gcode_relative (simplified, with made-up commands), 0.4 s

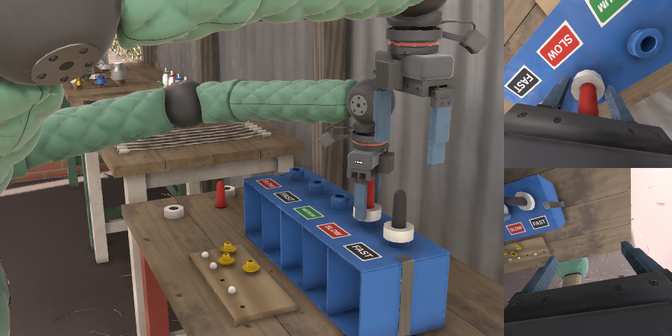R 721 -439 399, 0 0 -100, 0 -100 0, 110. L 850 -146 186, 0 0 -100, 78 62 0, 63. Base. Camera 237 -1101 611, 35 89 -29, 93 -37 -2

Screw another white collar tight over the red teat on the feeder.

T2 G91 G1 X-0.1 Y0.1 Z-0.3 A0.2 B0.0 C47.2 S62.8
